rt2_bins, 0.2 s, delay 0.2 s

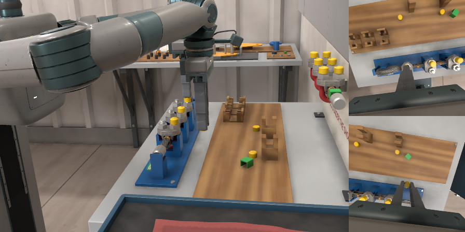R 628 -124 115, 1 0 -100, 6 -100 0, 20. L 530 122 119, 0 0 -100, 6 -100 0, 0. Camera 818 -1006 447, -27 91 -33, 96 26 -6

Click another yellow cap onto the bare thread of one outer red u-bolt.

0 98 141 131 128 128 128 254 128 128 125 128 128 128 255
